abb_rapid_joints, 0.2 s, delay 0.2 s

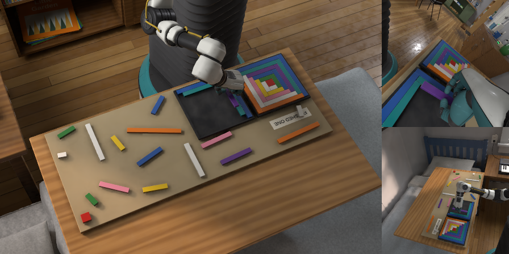R joints 24 29 95 65 -101 -61, 471 -288 63, 0 0 -100, 25 97 0, 5, tips 17 32 107, 18 59 108, 7 45 63, -10 43 56, -22 42 51. Torso joints 347. Base. Camera 1146 -1094 1563, -37 35 -86, 64 77 4
MoveAbsJ [24.1,28.6,95.3,65.5,-101.3,-60.5], vmax, fine, tool0;
g_MoveTo 5.0;
Set_thumb [17.3,32.1,107.1];
Set_index [18.1,58.9,108.4];
Set_middle [6.7,45.3,62.5];
Set_ring [-10.0,42.9,56.0];
Set_little [-22.1,42.3,50.8];
Set_torso [346.9];
Set_base [0.0,0.0,0.0];

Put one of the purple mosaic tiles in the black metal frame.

MoveAbsJ [23.8,27.8,93.8,64.4,-100.5,-62.1], vmax, fine, tool0;
g_MoveTo 0.0;
Set_thumb [17.0,39.0,103.2];
Set_index [19.3,51.2,104.4];
Set_middle [6.8,44.5,63.2];
Set_ring [-10.1,43.2,56.0];
Set_little [-21.7,42.3,50.6];
Set_base [-0.2,0.1,0.0];
